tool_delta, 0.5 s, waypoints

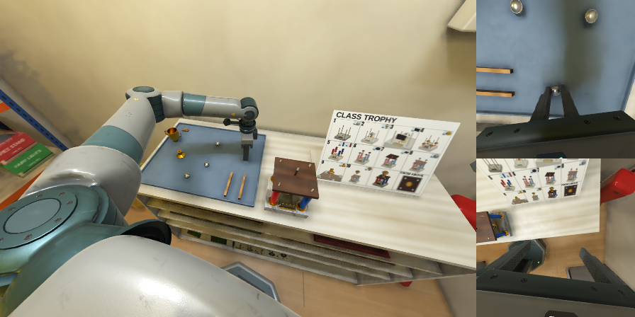R 548 250 166, 0 100 0, 88 0 -47, 128. L 36 584 526, 0 100 0, 1 0 100, 24. Head 28 49. Camera 605, 0 75 66, 100 0 0

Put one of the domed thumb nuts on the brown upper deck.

R500500500 L471430402501500439476
